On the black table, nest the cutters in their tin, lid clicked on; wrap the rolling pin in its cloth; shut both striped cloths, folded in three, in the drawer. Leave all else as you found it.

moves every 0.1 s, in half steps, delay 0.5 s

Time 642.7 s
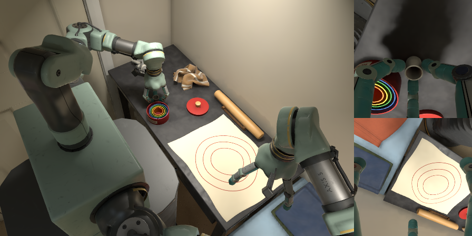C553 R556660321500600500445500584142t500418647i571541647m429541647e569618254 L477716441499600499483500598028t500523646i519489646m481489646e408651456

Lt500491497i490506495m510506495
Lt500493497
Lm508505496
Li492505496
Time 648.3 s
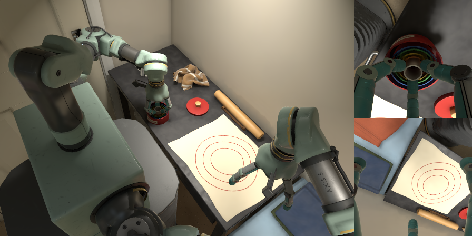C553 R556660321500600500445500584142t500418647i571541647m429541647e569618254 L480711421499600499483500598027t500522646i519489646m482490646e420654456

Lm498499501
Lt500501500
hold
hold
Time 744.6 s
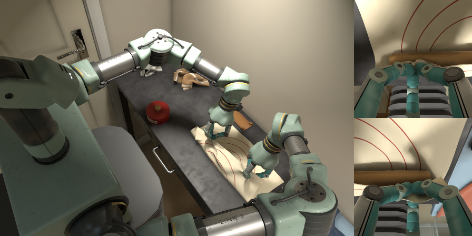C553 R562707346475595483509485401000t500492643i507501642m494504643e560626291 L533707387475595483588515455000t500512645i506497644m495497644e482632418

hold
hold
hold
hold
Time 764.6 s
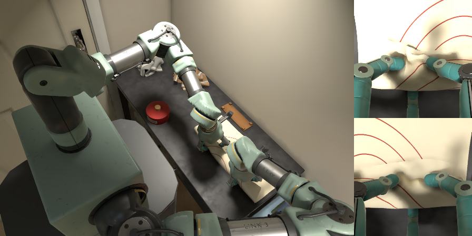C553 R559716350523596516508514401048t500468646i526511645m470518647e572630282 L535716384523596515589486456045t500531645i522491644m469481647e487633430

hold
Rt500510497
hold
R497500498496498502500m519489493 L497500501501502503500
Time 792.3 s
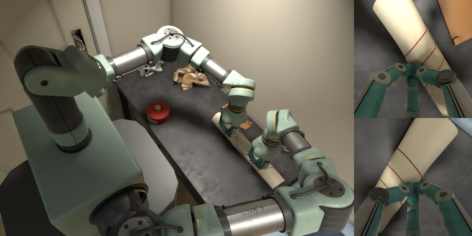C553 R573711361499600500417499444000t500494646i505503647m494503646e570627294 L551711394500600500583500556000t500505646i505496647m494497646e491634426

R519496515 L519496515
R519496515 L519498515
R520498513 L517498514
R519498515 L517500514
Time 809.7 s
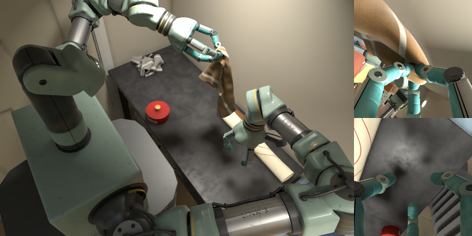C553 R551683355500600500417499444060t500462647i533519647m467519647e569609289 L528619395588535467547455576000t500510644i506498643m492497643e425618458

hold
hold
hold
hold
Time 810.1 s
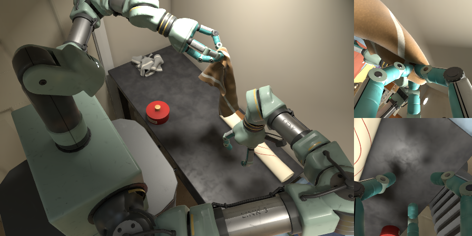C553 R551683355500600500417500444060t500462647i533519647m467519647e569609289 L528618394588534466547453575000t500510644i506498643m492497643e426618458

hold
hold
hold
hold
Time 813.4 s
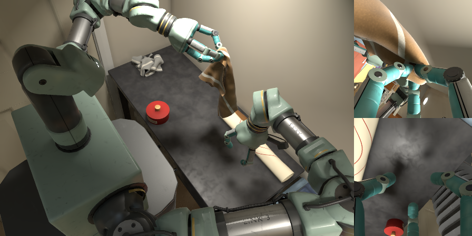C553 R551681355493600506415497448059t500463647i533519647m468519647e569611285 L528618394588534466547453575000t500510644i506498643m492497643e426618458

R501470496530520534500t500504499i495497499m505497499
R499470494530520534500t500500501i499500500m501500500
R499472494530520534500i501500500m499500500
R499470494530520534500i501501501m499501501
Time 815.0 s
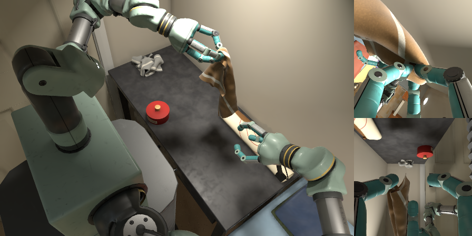C553 R549664356450553569414457471049t500467646i528516646m472516646e566638246 L528618394588534466547453575000t500510644i506498643m492497643e426618458

R487478520522502543500
R486478522521502545500
R486476522521502545500
R486476522522502546500t500501500i498499500m502499500
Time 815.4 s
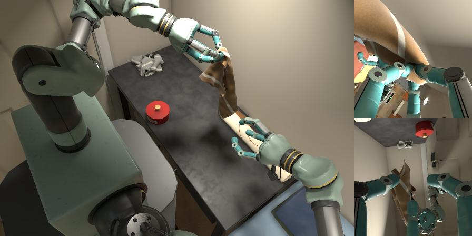C553 R548660359443532576424443468048t500468647i528516647m472515647e565644245 L528618394588534466547453575000t500510644i506498643m492497643e426618458

R486476522523502544500i499500500m501500500
R486478522523502544500i498499500m502499500
R486478522523500544500i499500500m500500499
R486478522521500545500m499500500
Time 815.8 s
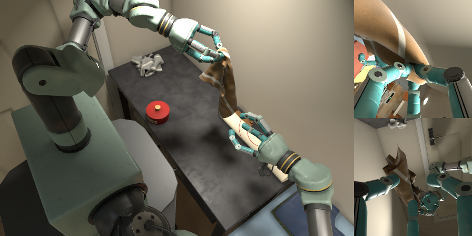C553 R546657361439513579437432462047t500468647i528516647m473516647e564653247 L528618393588534466547453575000t500510644i506498643m492497643e426618458

R487480520520502542500m499500500
R486480517520502539500t500501500m500500501
R488484514517502533500
R489486509512500525500m501500500
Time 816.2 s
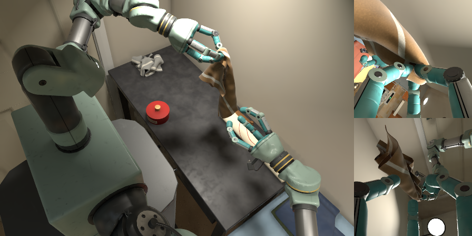C553 R544653365440486579456424453045t500469647i526515647m474515647e561663250 L528618394588534466547453575000t500510644i506498643m492497643e426618458

hold
hold
R497496501
hold
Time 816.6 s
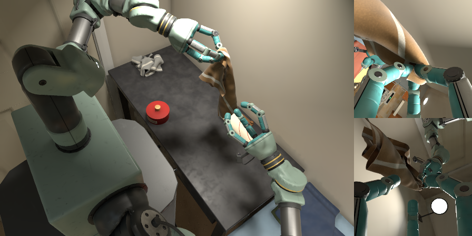C553 R543649369446466577472421445045t500470647i526515647m473515647e557674255 L528618394588534466547453575000t500510644i506498643m492497643e426618458

hold
hold
hold
hold
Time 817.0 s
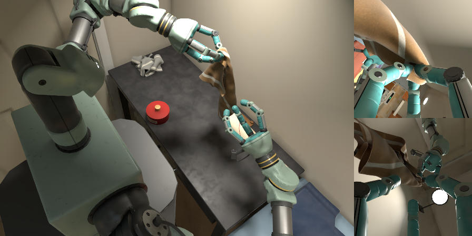C553 R542648370449458575479421442044t500470647i526515647m474515647e555679257 L528618394588534466547453575000t500510644i506498643m492497643e426618458

R496498499
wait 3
R498496499
hold
hold
R496496502
R491494506t500501500i499499500m501499500
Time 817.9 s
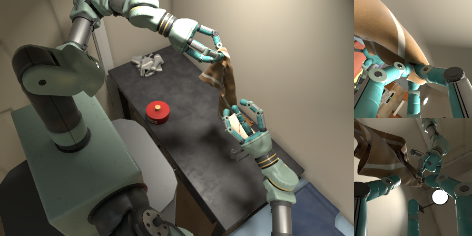C553 R542648370449458575479421442044t500470647i526515647m474515647e555679257 L528618394588534466547453575000t500510644i506498643m492497643e426618458

R484488513t500504499i495497498m505497498
R478484522t500502500i498499500m502499500
R473480530t500505499i494496498m506497498
R471480533t500499501i501501501m499501501
R470478535t500499501i501501501m499501501
R471478533
R475478531
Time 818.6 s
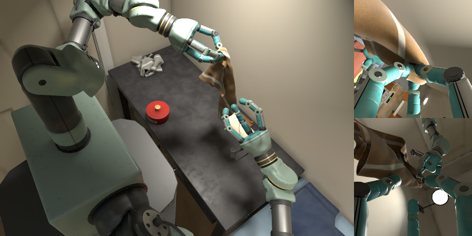C553 R541647371449458575479421442041t500472646i525514646m476514646e555679258 L528618394588534466547453575000t500510644i506498643m492497643e426618458

R478482526
R484484521
R486488514
hold
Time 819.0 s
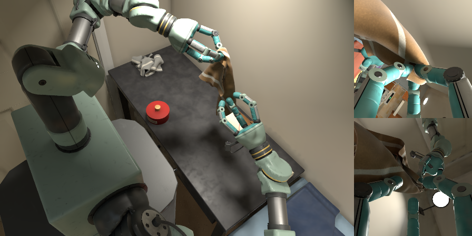C553 R537645376449458575479421442037t500473647i523513646m478513646e556679263 L528618394588534466547453575000t500510644i506498643m492497643e426618458

hold
R497496501
hold
hold
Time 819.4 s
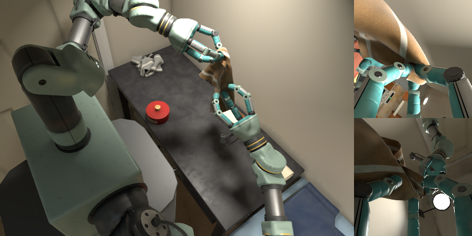C553 R534642381449458575479421442038t500473647i523514647m477514647e557679267 L528618394588534466547453575000t500510644i506498643m492497643e426618458

Rt500504500i497498500m503498500
Rt500507497i493496497m507495497
Rt500503500i497498500m503498500
Rt500507498i492495497m507496497
Rt500509497i490494496m510494496
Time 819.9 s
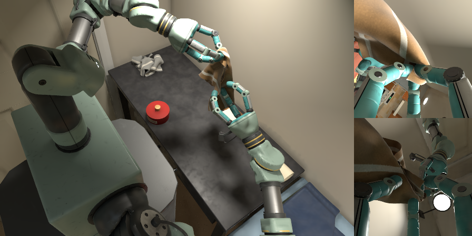C553 R533641382449458575479421442038t500473647i523514647m477514647e557679269 L528618394588534466547453575000t500510644i506498643m492497643e426618458

Rt500498501i502501501m498501501
Rt500498502i503501503m498501503
Rt500502499i497498499m503498499
Rt500514494i484491491m516491491
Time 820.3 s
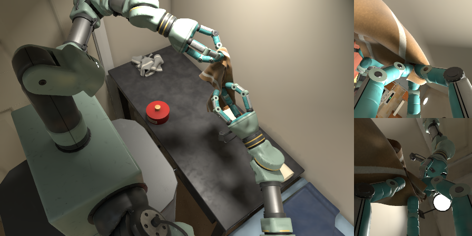C553 R533641382449458575479421442028t500477646i519511646m481511646e557679269 L528618394588534466547453575000t500510644i506498643m492497643e426618458

Rt500516492i480489488m519489488
Rt500512494m515492491
Rt500511494i485492490m514493491
Rt500512494i485491490m514493491
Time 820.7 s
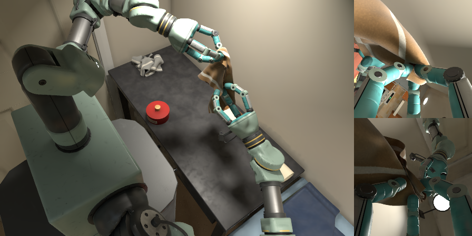C553 R533641382449458575479421442023t500480646i517510646m483510646e557679269 L528618394588534466547453575000t500510644i506498643m492497643e426618458

Ri484491490
Rt500512494
Ri483490489m515495491
hold
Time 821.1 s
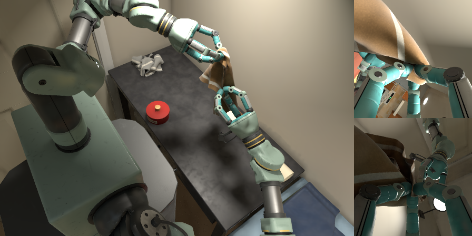C553 R533641382449458575479421442000t500490642i507504641m494502640e557679269 L528618394588534466547453575000t500510644i506498643m492497643e426618458

Rt500513493i482489488
hold
Rm516494490
Rt500514492
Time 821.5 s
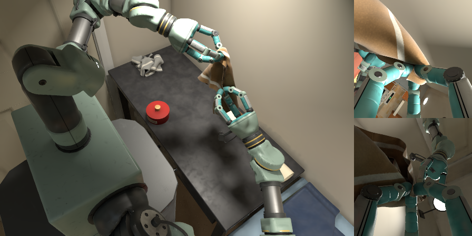C553 R533641382449458575479421442000t500491642i507505642m494500640e557679269 L528618394588534466547453575000t500510644i506498643m492497643e426618458

hold
Ri481489487m517494489
hold
Ri481488487
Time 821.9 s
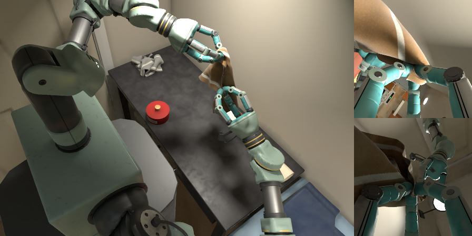C553 R533641382449458575479421442000t500491643i507505642m494500641e557679269 L528618394588534466547453575000t500510644i506498643m492497643e426618458

hold
hold
Rt500515491
Ri481488486
hold
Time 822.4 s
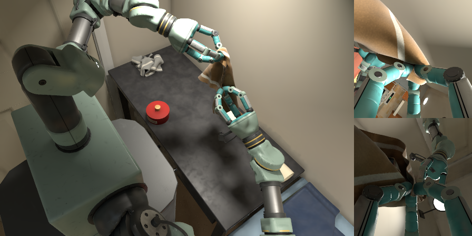C553 R533641382449458575479421442000t500491643i507505643m494500641e557679269 L528618394588534466547453575000t500510644i506498643m492497643e426618458

Rm517493488
hold
hold
hold
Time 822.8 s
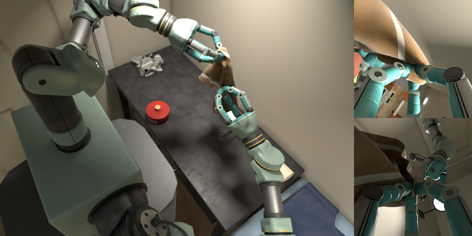C553 R533641382449458575479421442000t500491644i507505643m494500641e557679269 L528618394588534466547453575000t500510644i506498643m492497643e426618458

hold
hold
hold
hold
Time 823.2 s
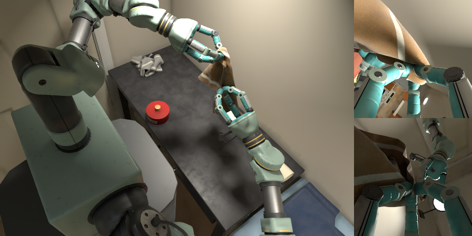C553 R533641382449458575479421442000t500491644i507505643m494500641e557679269 L528618394588534466547453575000t500510644i506498643m492497643e426618458

hold
hold
hold
hold
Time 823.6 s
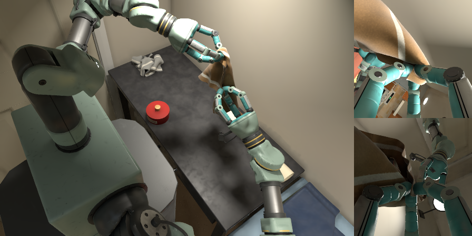C553 R533641382449458575479421442000t500491644i507505643m494500641e557679269 L528618394588534466547453575000t500510644i506498643m492497643e426618458

hold
hold
hold
hold
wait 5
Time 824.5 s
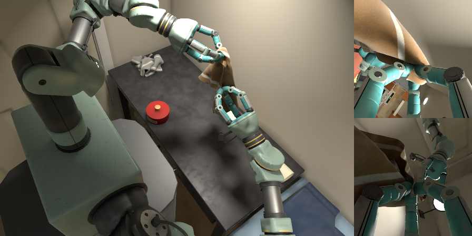C553 R533641382449458575479421442000t500491644i507505643m494500641e557679269 L528618394588534466547453575000t500510644i506498643m492497643e426618458

hold
hold
hold
hold
hold
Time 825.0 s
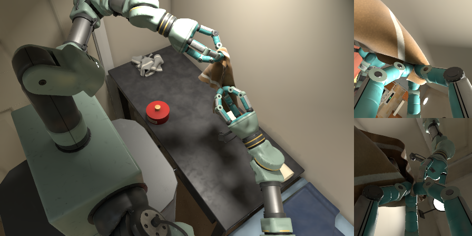C553 R533641382449458575479421442000t500491644i507505643m494500641e557679269 L528618394588534466547453575000t500510644i506498643m492497643e426618458

hold
Lt500488493i485508489m517508489
Lt500490495i487506492m514507492
Lt500491495i488506492m513506492
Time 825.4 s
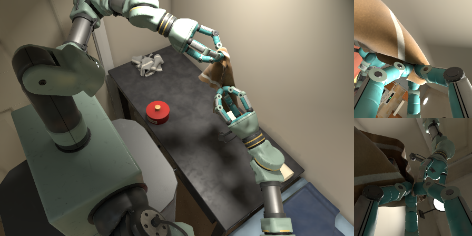C553 R533641382449458575479421442000t500491644i507505643m494500641e557679269 L528618394588534466547453575000t500510644i506498643m492497643e426618458

Lt500496498i495502497m507502497
Lt500505502i506496502m496496502
Lt500509502i511493503m491493503
Lt500509502i511492503m490493503
Li507495502m493496502
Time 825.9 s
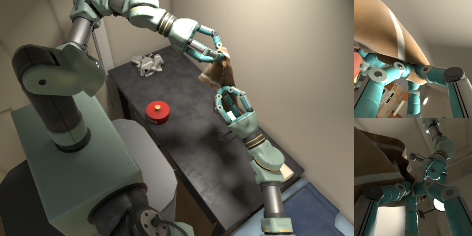C553 R533641382449458575479421442000t500491644i507505643m494500641e557679269 L528618394588534466547453575001t500510644i506498643m492497643e426618458

Lt500502501m498498501
hold
Lt500502500i502499500m498499500
hold
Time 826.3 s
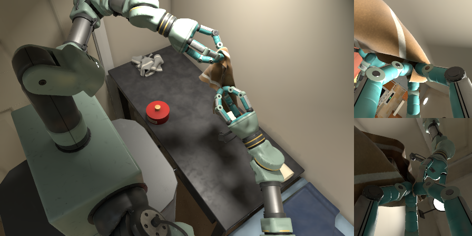C553 R533641382449458575479421442000t500491644i507505643m494500641e557679269 L528618394588534466547453575010t500514645i511495644m489494645e426618458

hold
hold
Lt500503500i503498500m497498500
hold
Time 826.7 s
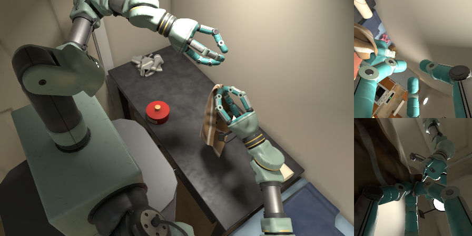C553 R533641382449458575479421442000t500491644i507505643m494500641e557679269 L528618394588534466547453575024t500520647i517490646m483490647e426618458

hold
hold
Lt500503500i503499500m497498500
hold
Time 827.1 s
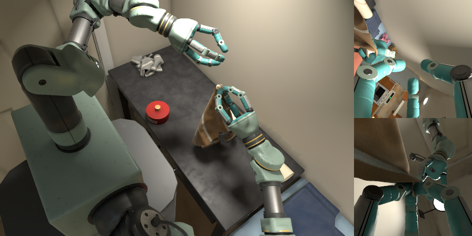C553 R533641382449458575479421442000t500491644i507505643m494500641e557679269 L528618394588534466547453575028t500522646i519489646m481489647e426618458

Li502499500m498499500
hold
R498496496 Lt500503500i502498500m498499500
R501494496501502496500 L496496499
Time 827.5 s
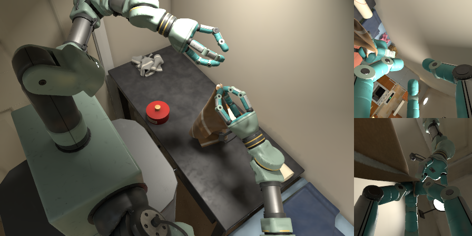C553 R533641382449458575479421442000t500491644i507505643m494500641e557679269 L528618394588534466547453575034t500525646i522487646m478487647e426618458

R503490492498502489500 L489494502t500503500i503498500m497499500
R505484489495502478500 L478490505i502499500m498499500
R507478486493504467500 L466484508
R509474482493504460500 L456480512
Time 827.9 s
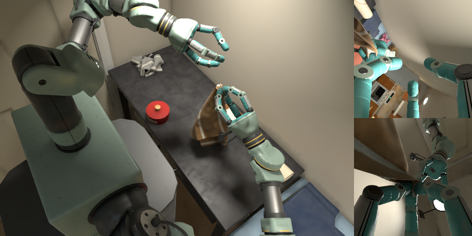C553 R533641382449458575479421442000t500491644i507505643m494500641e557679269 L528618394588534466547453575039t500527646i524486646m476486647e426618458

R510470481492506454500 L451482516
R510470481491504451500 L454492515497502498500
R512468479490506450500 L465506513492506497500e446514498
R512468479490504450500 L479524510486510496500e455530499
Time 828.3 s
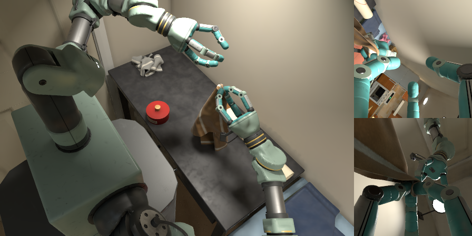C553 R533641382449460576477422442000t500491644i507505643m494500641e558677268 L527618394588534466547453575045t500531646i526485646m474485647e425618458

R512468479490506450500 L491540506482512495500
R512468479490506450500 L501552503480514494500
R510468481490506450500 L504560501478516493500
R510468481490504450500 L507562500477518492500
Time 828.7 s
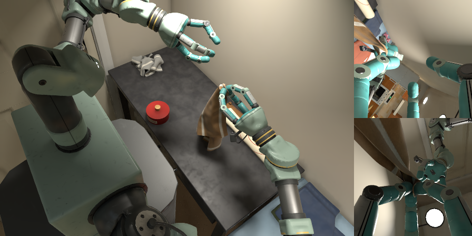C553 R535637379443476579457427447000t500491644i507505643m494500641e564664264 L521616396588534466547453575046t500531646i527484646m473485647e417618458

R510468481490504450500 L507564500477518492500
R510468481490506450500 L509564501477516492500
R509468479490506450500 L510564499477516492500
R508468481493504450500 L512564501477516492500
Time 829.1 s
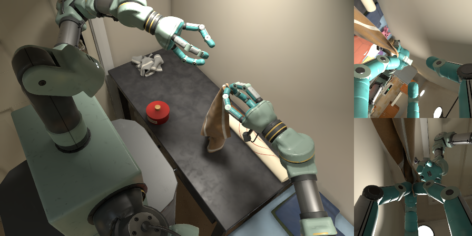C553 R537634376441495581438438452000t500491644i507505643m494499641e568649259 L518620398586529459550458576046t500531646i527484646m473484647e410623458

R508470481494502451500 L510564499477516492500
R507474486500496452500i481488486 L512564501477516492500
R505478489506492454500 L509564501477516492500
R503480492513486456500 L510564499477516492500
